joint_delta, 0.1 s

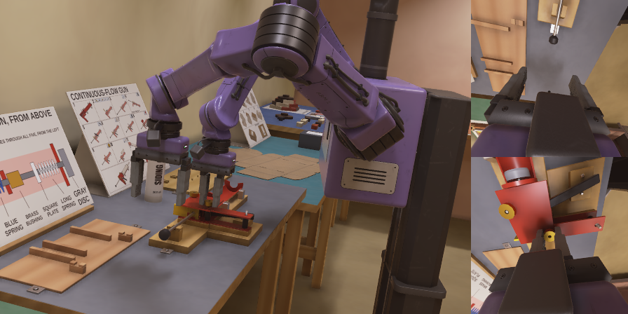R joints 148 -15 32 115 -2 -35 154, 381 -25 78, 0 0 -100, -98 18 0, 22. L joints 135 44 40 114 -43 -78 -29, 460 210 145, 0 -1 -100, -98 19 0, 87. Torso joints 771. Base. Camera 228 1367 492, 7 -98 -21, -99 -10 12

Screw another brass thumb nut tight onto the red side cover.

R502495500501497504499515 B500500500
